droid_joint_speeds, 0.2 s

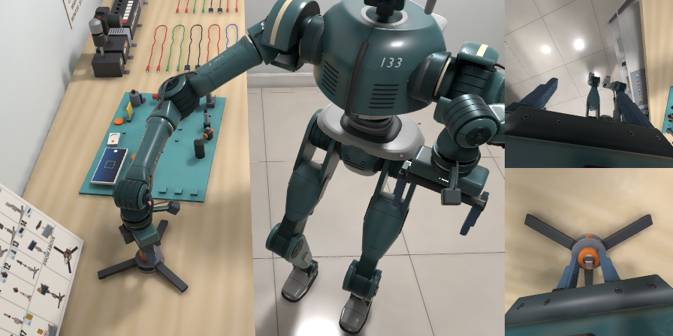R joints 61 36 -67 60 -112 83 -135, 567 -309 46, 0 0 -100, 42 91 1, 36. L joints 129 57 -107 112 -65 98 -127, 387 253 372, 0 0 -100, 0 -100 0, 110. Torso joints 394. Base. Camera 1003 269 1025, -59 -37 -71, -53 85 0

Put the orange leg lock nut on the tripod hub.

[-0.08, -0.02, 0.14, 0.03, -0.12, 0.04, 1.98, 1.00, 0.00, 0.00, 0.00, 0.00, 0.00, 0.00, 0.00, 0.00, 0.000, 0.000, 0.000, 0.00]
